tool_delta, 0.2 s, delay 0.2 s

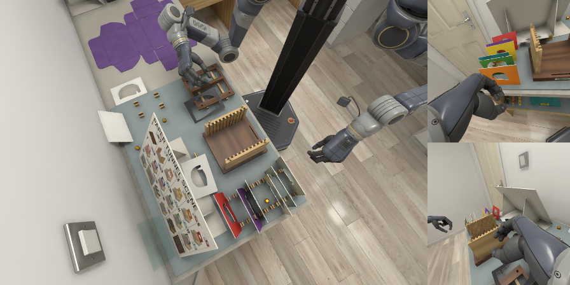R -33 600 455, 73 59 -33, -32 -13 -94, 20, tips 15 29 124, 24 64 125, 6 65 125, -10 40 66, -21 39 59. L 356 695 209, -21 97 14, 57 0 82, 12, tips 15 -33 124, 23 -60 125, 6 -60 126, -10 -40 66, -21 -39 60. Base. Camera 813, -1 94 33, 100 1 0

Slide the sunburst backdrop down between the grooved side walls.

R417516424472517539499t499501499i500500500m500500500r500500500l500500500 L500500500t500500500i500500501m500500500r500500500l501500499 B500500500
